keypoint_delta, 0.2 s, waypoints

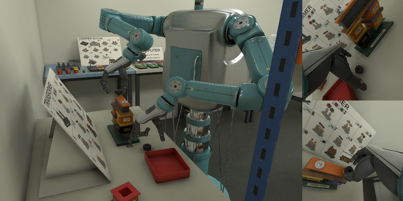R -138 272 873, 0 100 0, -100 0 -4, 45, tips 19 15 125, 21 76 125, 4 75 125. L -10 411 729, 1 100 0, 99 -1 13, 72, tips 15 12 123, 15 -106 124, 6 -44 75. Base. Camera 451, 1 34 94, 100 -2 0

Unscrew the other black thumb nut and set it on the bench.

R509500510496501500505501500t496500500i500496500m500495500 L499501500497500500506500501t500500501i500500500m500500501 B500500500
